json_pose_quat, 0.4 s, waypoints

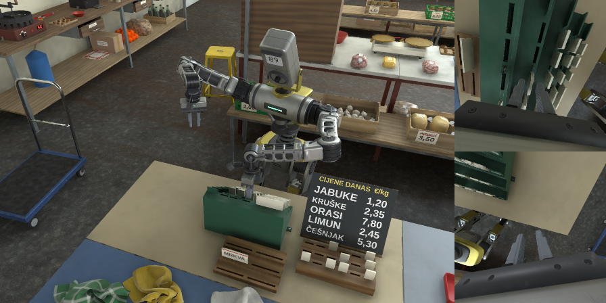R 371 -269 374, 1 0 -100, 69 -73 1, 24. L 457 87 200, 0 0 -100, -97 -25 0, 24. Base. Camera 1429 650 1235, -66 -46 -59, -57 82 0
{"right": {"position": [0.371, -0.269, 0.374], "rotation": [0.003, 0.929, 0.370, 0.003], "gripper": 0.024}, "left": {"position": [0.457, 0.087, 0.200], "rotation": [0.001, -0.789, 0.614, -0.001], "gripper": 0.024}, "base": [0.000, 0.000, 0.000]}

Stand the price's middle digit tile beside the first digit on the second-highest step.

{"left": {"position": [0.451, 0.118, 0.250]}}
